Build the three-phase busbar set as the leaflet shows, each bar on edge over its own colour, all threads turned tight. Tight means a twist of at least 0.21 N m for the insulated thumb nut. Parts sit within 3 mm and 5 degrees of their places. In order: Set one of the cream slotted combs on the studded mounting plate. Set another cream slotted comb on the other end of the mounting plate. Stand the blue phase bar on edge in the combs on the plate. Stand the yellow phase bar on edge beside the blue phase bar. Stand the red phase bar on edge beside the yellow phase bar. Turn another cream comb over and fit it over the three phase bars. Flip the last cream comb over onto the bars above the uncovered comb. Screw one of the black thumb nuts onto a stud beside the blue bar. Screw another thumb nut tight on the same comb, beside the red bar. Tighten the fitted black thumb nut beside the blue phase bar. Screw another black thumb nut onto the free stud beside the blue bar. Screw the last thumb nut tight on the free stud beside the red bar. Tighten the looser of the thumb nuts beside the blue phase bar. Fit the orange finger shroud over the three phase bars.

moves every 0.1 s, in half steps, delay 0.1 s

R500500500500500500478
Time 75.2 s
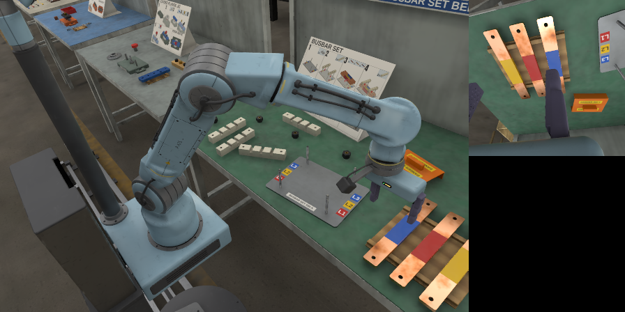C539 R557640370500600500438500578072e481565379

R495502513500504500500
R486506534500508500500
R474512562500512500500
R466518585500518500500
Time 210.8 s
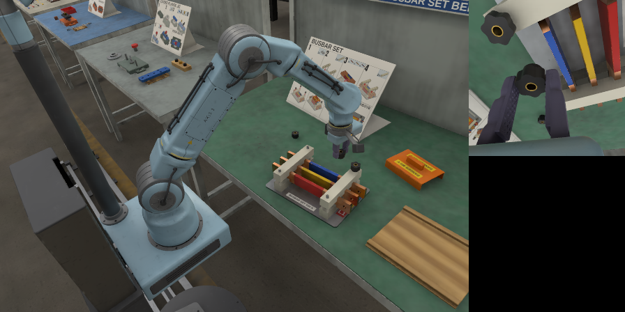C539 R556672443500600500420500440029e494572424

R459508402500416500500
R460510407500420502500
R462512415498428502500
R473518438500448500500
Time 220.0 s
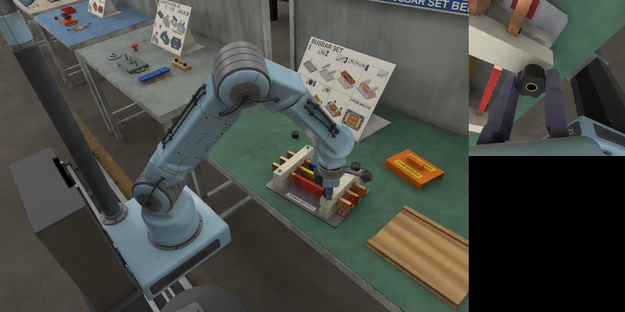C539 R544682412500600499495499400029e493570392

R500500500500506500500
R496500501500532500500e500500502
R493500503500562500500
R491502504500590500500
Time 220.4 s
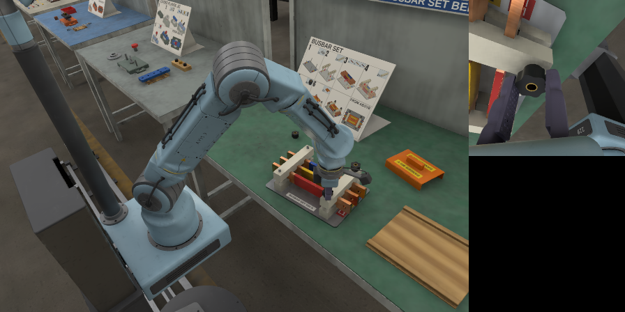C539 R543682412500600499471499404029e493570393

R490502508500608500500
R490502510500618500500
R493502513500618500500
R495502513500616500500
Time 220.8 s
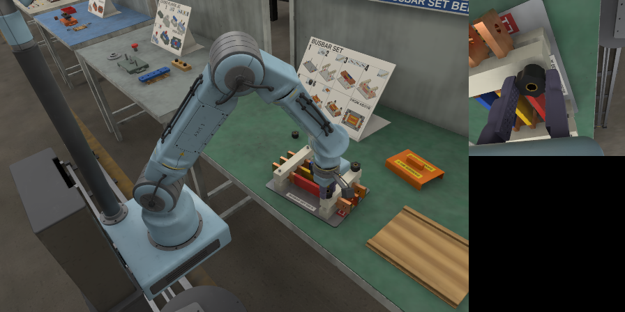C539 R541682414500600500409500458029e491567402

R499502514500616500500
R501502515500616500500
R505502513500618500500
R508502512500618500500
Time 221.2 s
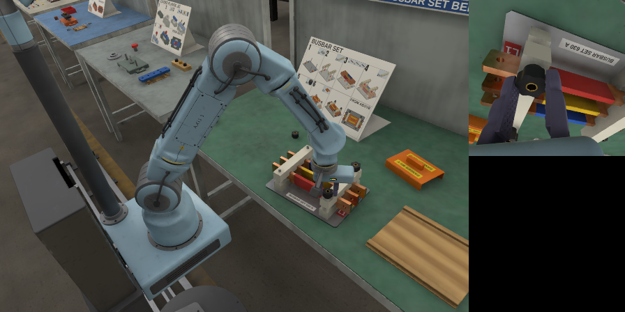C539 R541682417500600500409500542029e490567412

R510502510500618500500
R513502507500616500500
R513502505500616500500
R514502501500616500500
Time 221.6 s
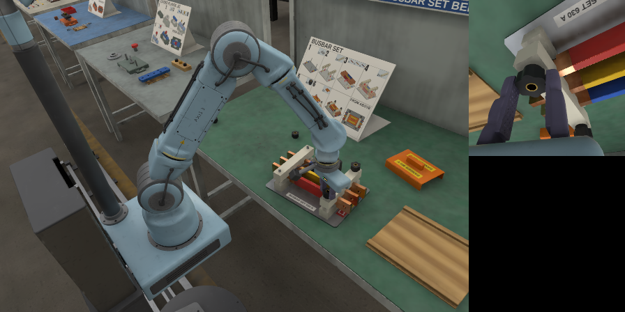C539 R543681419500600500475500597029e490569422

R515502499500616500500
R513502495500618500500
R512502492500616500500
R510502490500618500500
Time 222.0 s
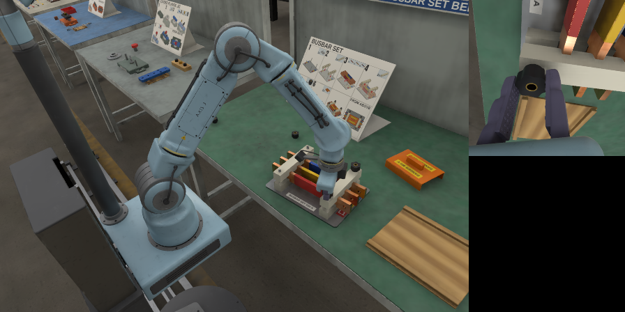C539 R546681419500600500558500581029e491572431

R509502488500618500500e506526553
R505502487500616500500
R503502486500616500500
R499502485500618502500
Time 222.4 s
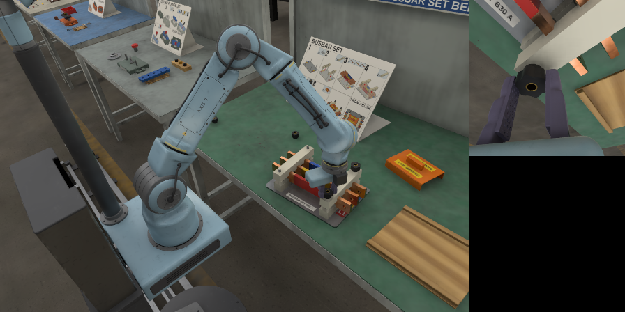C539 R547682416500600500600500505029e492577442

R497502485500616500500
R493502486500616500500
R491502488500618500500
R488502491500618500500
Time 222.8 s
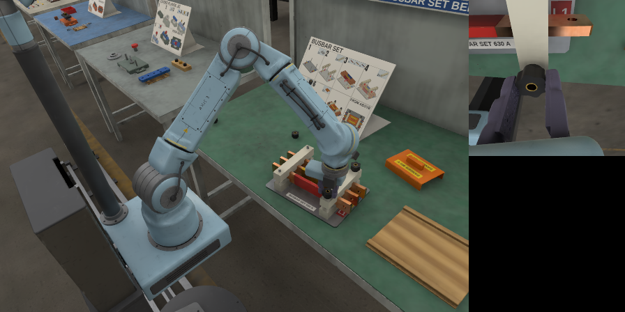C539 R546682413500600500569500427029e492584452

R487502493500614500500
R488502497500600500500
R490502498500578500500
R494502499500546500500
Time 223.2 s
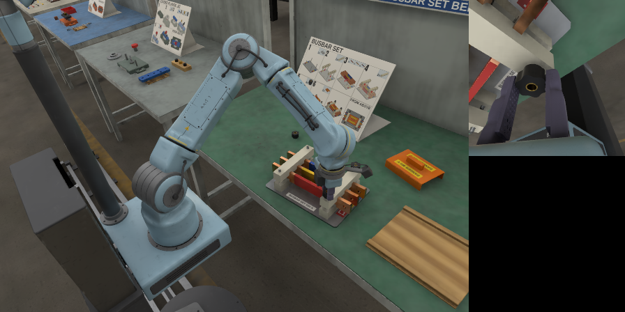C539 R544682412500600500508500400029e492590460

hold
hold
R500502500500500500511
hold
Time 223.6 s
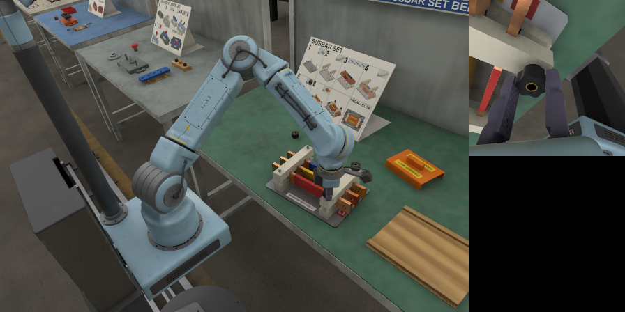C539 R544682412500600500494500400031e492592463

R500500500
R500500500
R500500498500494500500
R505500497500468500500
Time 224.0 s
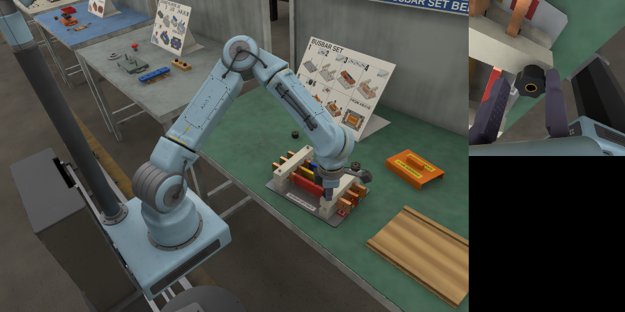C539 R544682412500600500495500400040e492592463

R509500496500436500500
R513500499500408500500
R515498505500392500500
R514498509500386500500
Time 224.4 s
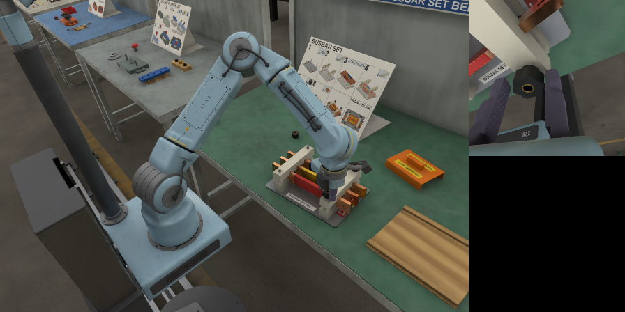C539 R546682412500600500555500416040e493585454

R514500511500382500500
R511500515500382500500
R504500517500384502500
R500498518500382502500
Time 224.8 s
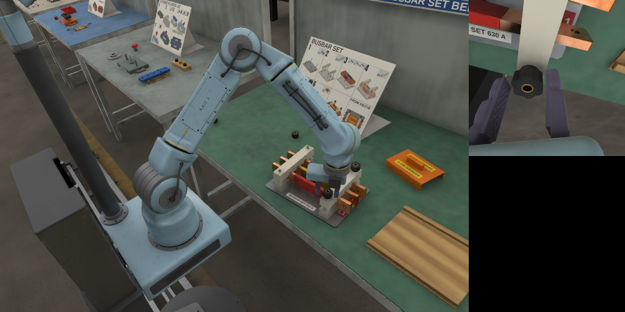C539 R548682415500600500598500478040e493580446

R498500518500384500500
R495500515500382500500
R491500514500384500500
R487500513500384500500
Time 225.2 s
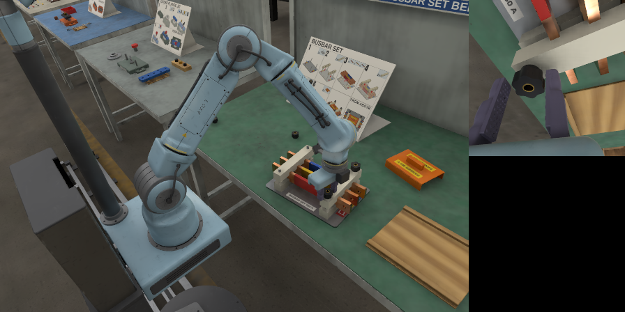C539 R547682419500600500571500570040e492573434

R486500509500384500500
R485500505500384500500
R483500502500384502500
R482498498500384502500
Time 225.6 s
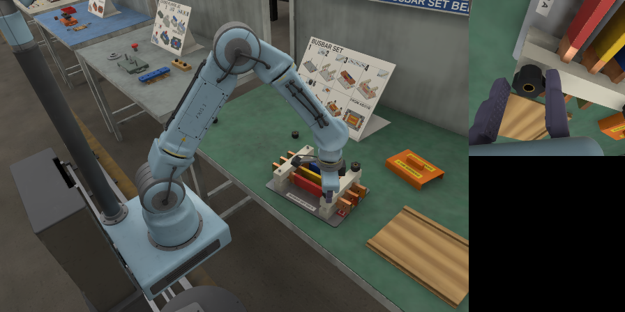C539 R544682420500600499491501600040e491569424

R483500494500386500500
R484500490502384500500
R486500489500384500500
R491500486500382500500
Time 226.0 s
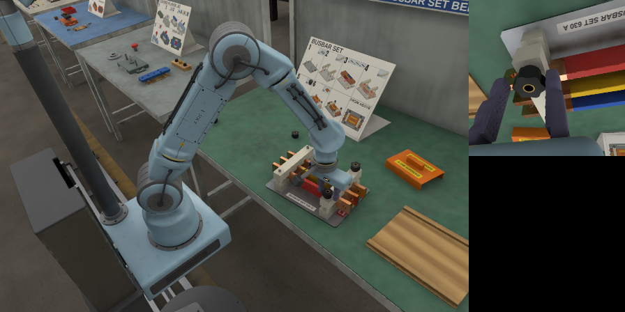C539 R540682418500600499418500557040e490567414

R493500484500384500500e499498459
R498500481500384500500
R500500482500382500500
R504500482500384502500
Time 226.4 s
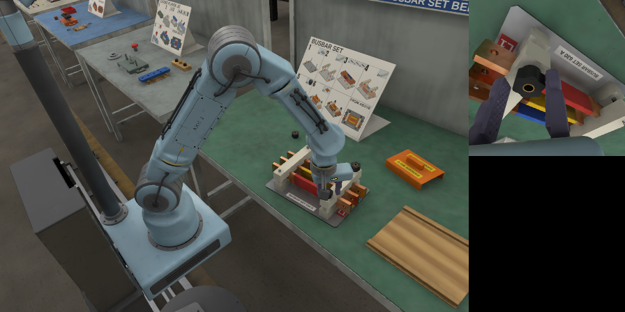C539 R540682414500600499404500473040e490567404

R509500486500384502500
R513500489502384500500
R513500489502388500500
R513500495500400500500
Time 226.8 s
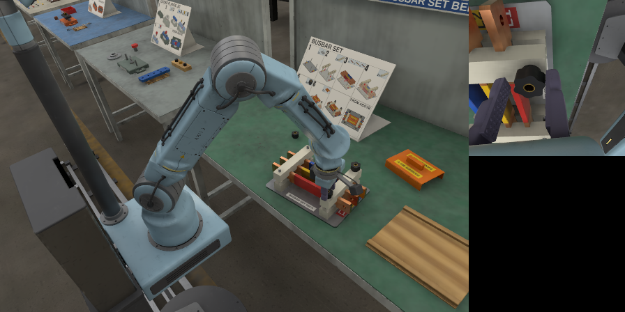C539 R542682412500600499457499409040e492569393

R512502501500420500460
R507500504500454500500
hold
hold
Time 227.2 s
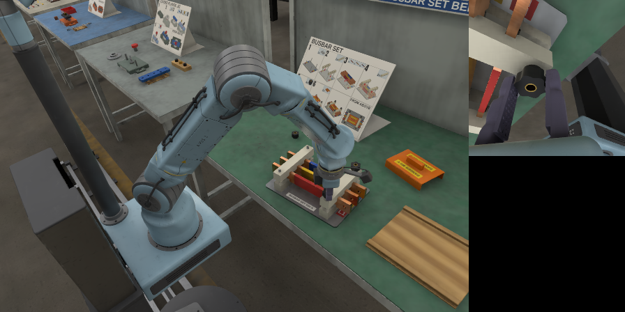C539 R544682412500600499495499400030e493571390

hold
hold
R500500500500506502500
R496500501500532500500
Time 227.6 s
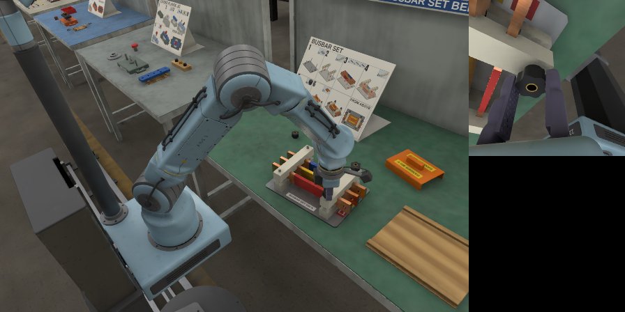C539 R544682412500600499493499400029e494571390

R491500502500562500500
R489502504500590500500
R488502508500608500500
R490502510500618500500
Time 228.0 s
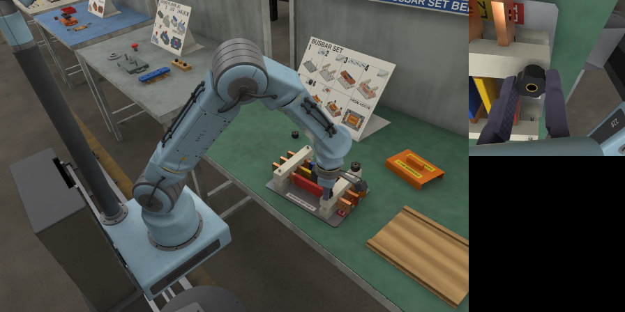C539 R542682413500600499445499416029e492570394

R491502512500618500500
R495502513500616500500
R499502514500616500500
R501502515500618500500
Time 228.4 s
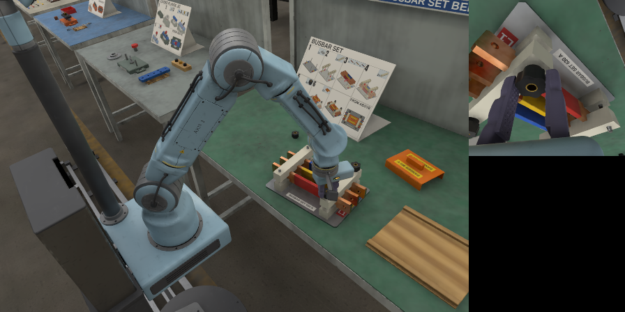C539 R540682416500600500400500500029e491567406

R505502513498616500500
R508502512498618500500e501502558
R510502510500618500500e502506556
R513502507498616500500e503508552
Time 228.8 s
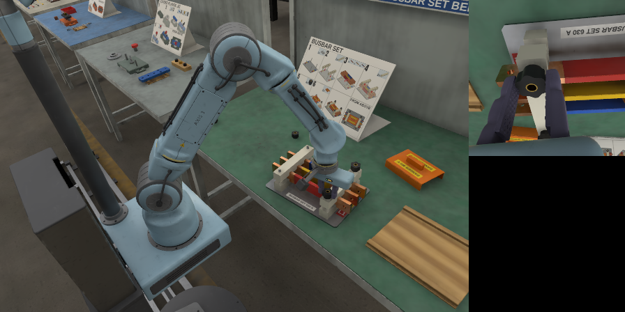C539 R542682418500600500436500577029e490568417

R513502505498618500500
R516502502498616500500
R515502499498618500500
R515502495498618500500
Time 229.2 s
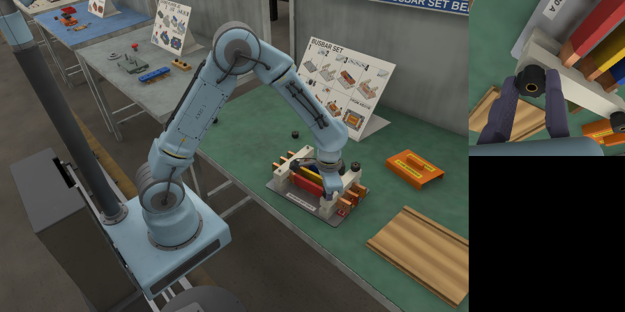C539 R544682419500600500519500598029e491570427

R514502493498616500500
R511502488498618500500
R509502488498616500500
R505502485498616500500
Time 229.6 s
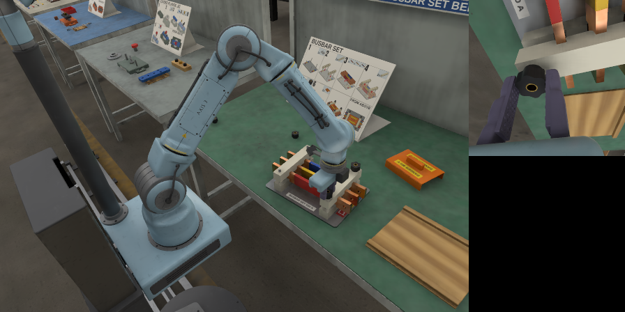C539 R547682418500600500582500557029e492573434

R504502484498616500500
R500502484500616500500
R497502485500616500500
R493502486500616502500
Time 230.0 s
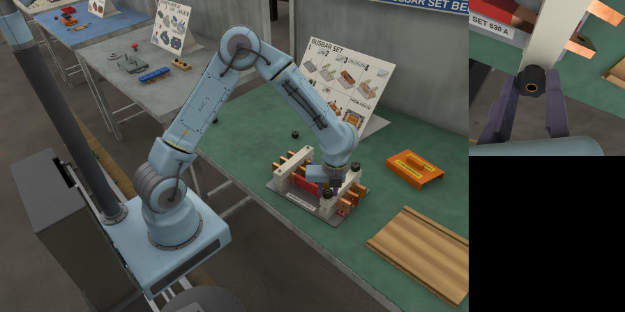C539 R547682415500600500593500464029e493580446

R491502488500618502500
R488502489500618502500
R487502493500612500500e503548558
R487502495498600500500e502546554
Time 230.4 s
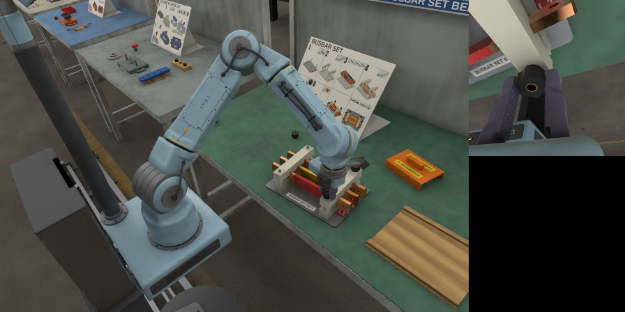C539 R545682413500600501532500405029e493588458

R490502498498580502500
R494502499500544502500
R498502500500514500500
hold
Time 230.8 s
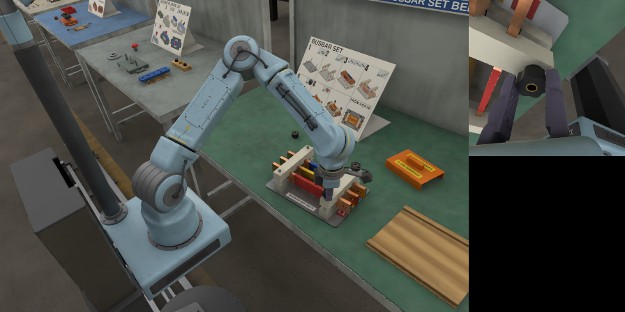C539 R544682412500600500495500400029e493593463

hold
R500502500500500500511
R500502498
hold
hold
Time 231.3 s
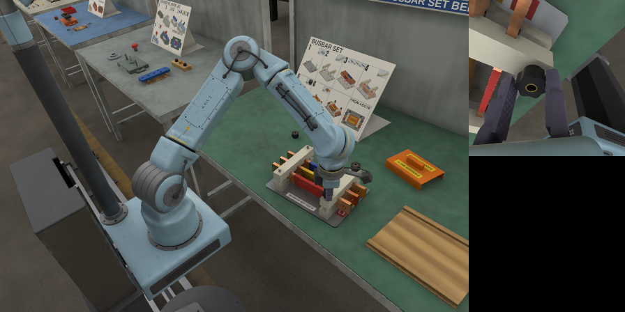C539 R544682412500600500494500400036e493593463

R500500500500494500500
R505500497500468500500
R509498496500438500500
R513498499500410500500
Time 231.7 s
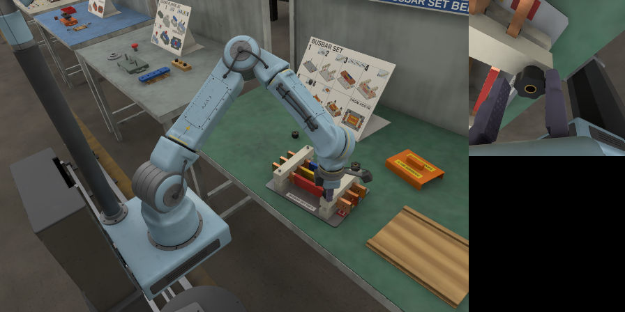C539 R545682412500600500511500401040e493590459

R515500505500392500500
R514500509500384500500
R511498513500384500500
R509498516500382500500
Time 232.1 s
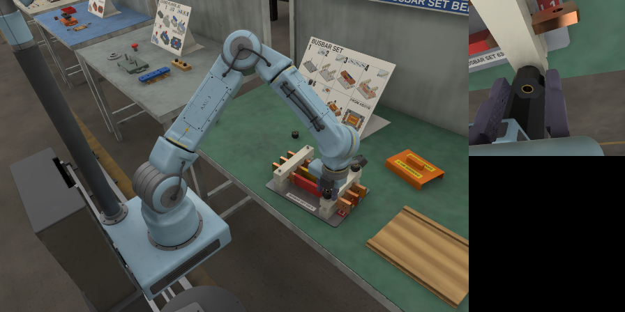C539 R547682413500600500572500431040e493584452

R507500516500384500500
R502500517500382500500
R498500518500384502500
R492500517500386502500
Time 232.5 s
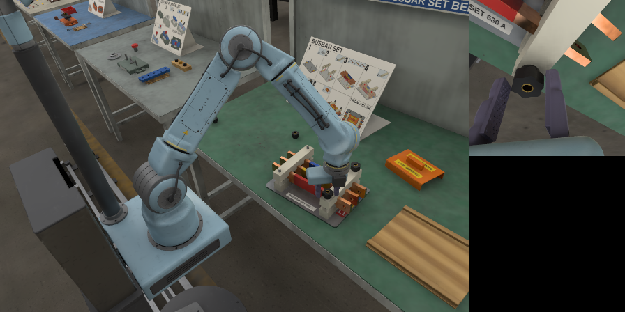C539 R548682417500600500597500523040e493576439

R491500514500384500500
R487500511500382500500
R485500511500384500500
R484500507500384502500
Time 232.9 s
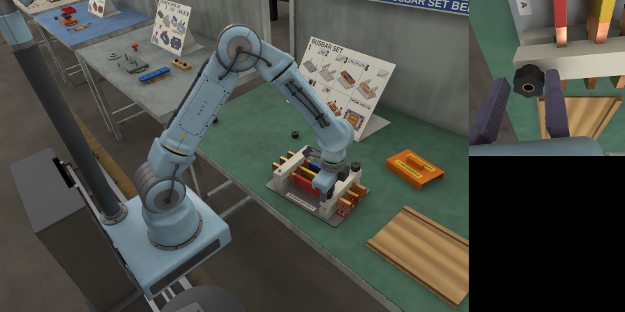C539 R546682420500600499545500589040e491571429

R482498500500384502500
R482500498502384500500
R483500494502382500500
R484500490500382500500
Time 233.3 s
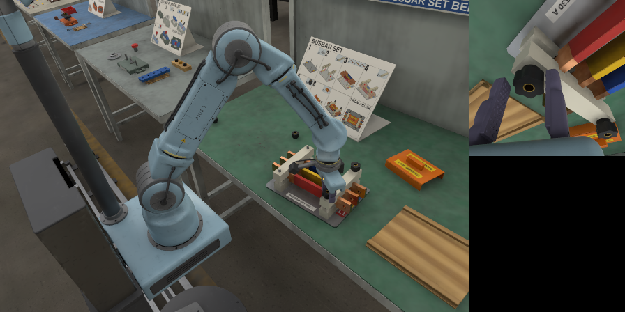C539 R542682420500600500461500592040e491568419

R486500489500382500500
R491500486500384500500
R494500482500382500500
R498500483500384500500
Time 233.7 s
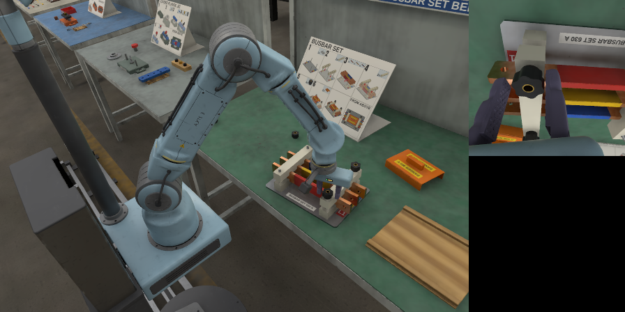C539 R540682417500600499404500528040e491567408

R502500484500384500500e502504457
R506500483502382502500e504506456
R508500483502382502500
R511500486500382500500
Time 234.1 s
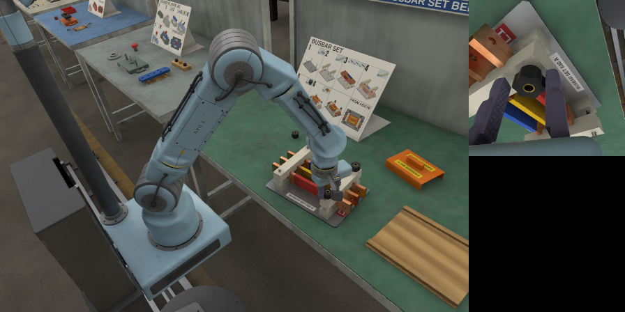C539 R540682413499600499417499444040e492568399

R515500489500386500500
R513500495500402500500
R512502501502420500460
R507500504502454500500
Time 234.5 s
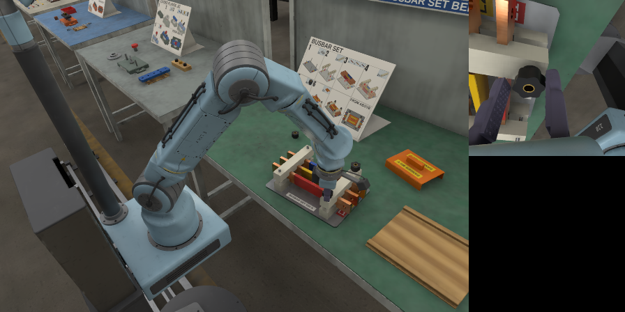C539 R543682411500600499481499402040e494571390

R503500503500484500500
hold
hold
hold
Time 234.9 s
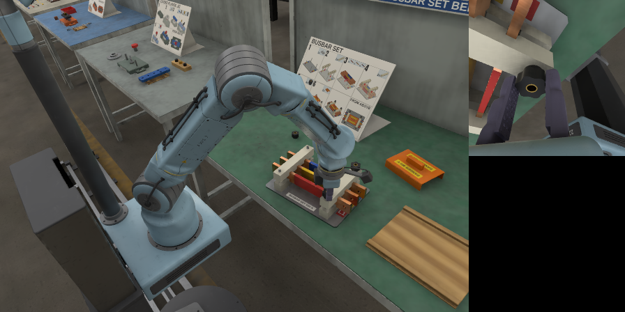C539 R544682412500600499495499400029e494571390

R498500500500506500500
R496500501500532500500
R491502502500562500500
R489502504500590500500
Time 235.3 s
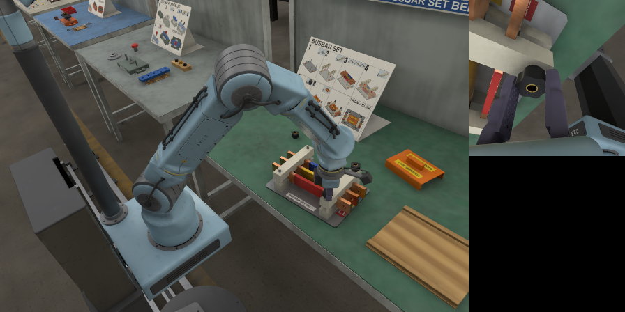C539 R544682412500600499485499401029e494571391

R488502508500608500500
R490502510500618500500
R491502512500618500500
R495500515500618500500
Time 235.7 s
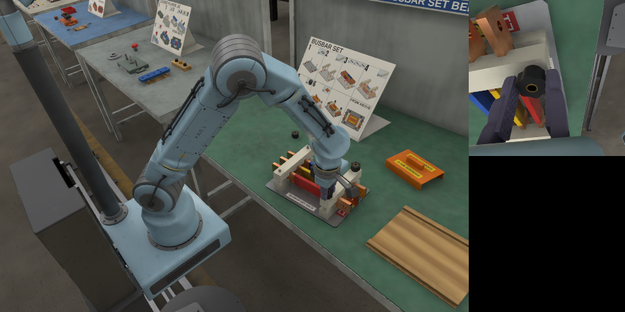C539 R541682414500600500415500448029e492568401

R498500516500618500500
R503500515498618500500
R505500513498616500500
R509500514500618500500
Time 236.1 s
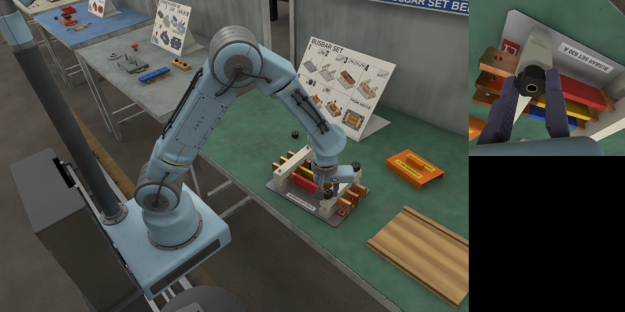C539 R540682416500600500402500521029e491567409

R512500511500616500500
R514502509500618500500
R515502506500618500500
R516502502498616500500
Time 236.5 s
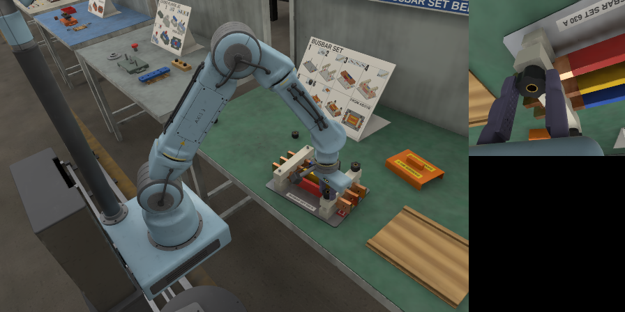C539 R542682419500600500464500593029e491569421

R516502500498618500500
R515502495498618500500
R516502491498618500500
R513502489498618500500e506522553
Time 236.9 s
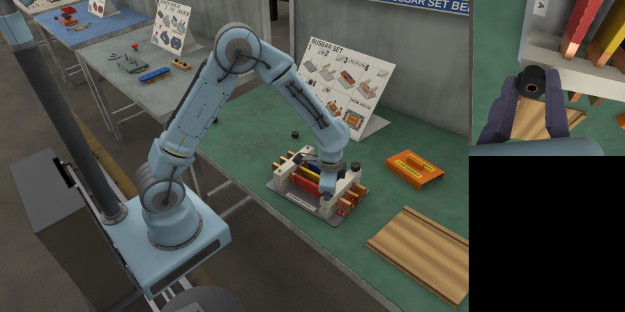C539 R545682419500600500539500592029e491571429

R511502486498616500500e506524553
R507502485498616500500e505526550
R504500482498618500500e505528550
R500500484498616500500
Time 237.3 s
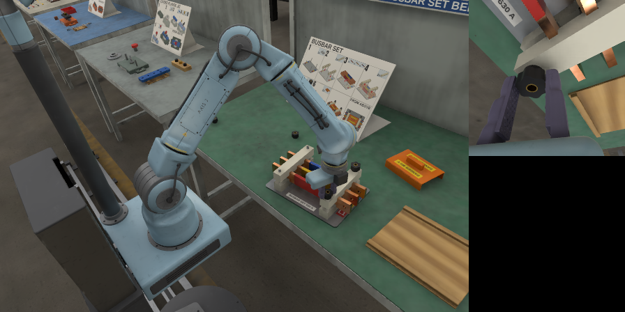C539 R547682417500600500596500528029e492576439

R498500483500618500500
R493500484500618500500
R491500486500616502500
R488500489500618502500
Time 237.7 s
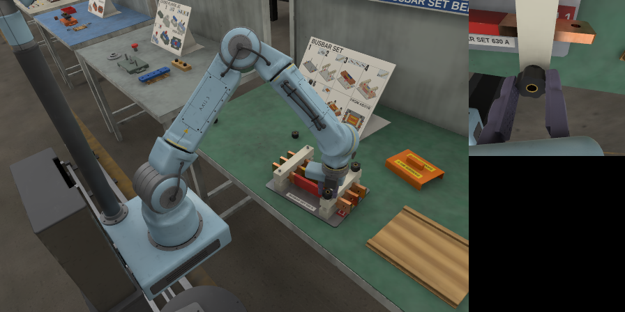C539 R547682414500600501576500435029e493584452

R488500491498614500500
R487500495498602500500
R488500497500580500500
R494500499500546500500
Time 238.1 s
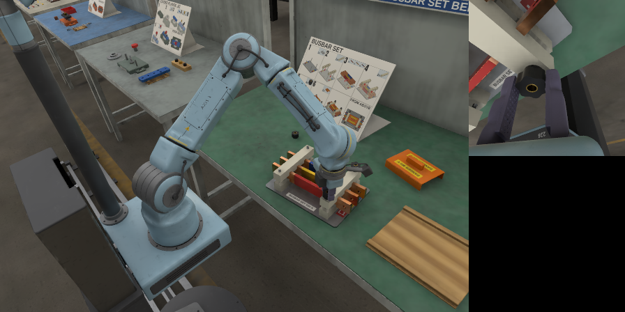C539 R544682412500600501508500400029e493592462

hold
hold
R498500500500500502511
hold
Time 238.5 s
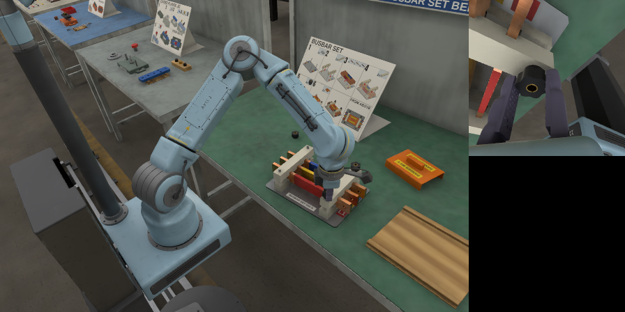C539 R544682412500600501495501400029e493592462

R498500498
hold
R502500498500496500500
R504500499500472500500
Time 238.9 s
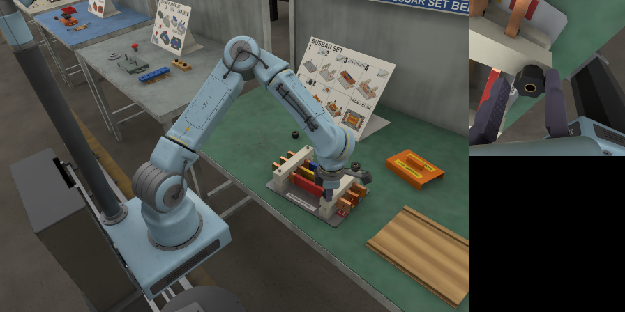C539 R544682412500600500495500400040e493593462

R509500498500442500500
R513500499500414500500
R516500504500398500500
R513500507500392500500
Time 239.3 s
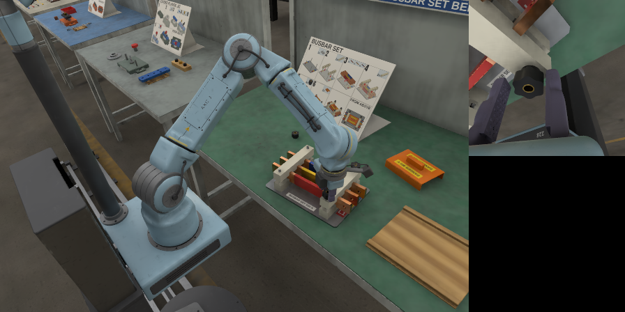C539 R546682412500600500533500405040e493588457

R512498511500392500500
R509498514500390500500
R507500516502392500500
R503500515502394500500
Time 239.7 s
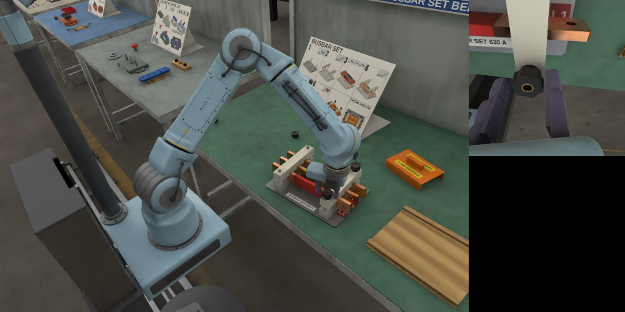C539 R548682414500600500595500469040e493579445

R501500515500392500500
R496500516500390500500
R494500517500390500500
R491500514500392500500
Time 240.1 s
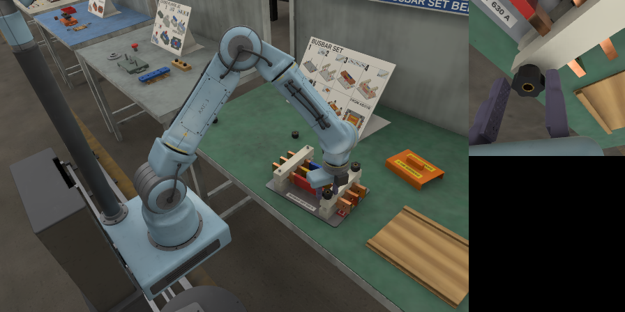C539 R548682418500600500588500548040e492574435

R487500511500394500500
R486500507500392500500
R487500505500392500500
R485500503500392502500
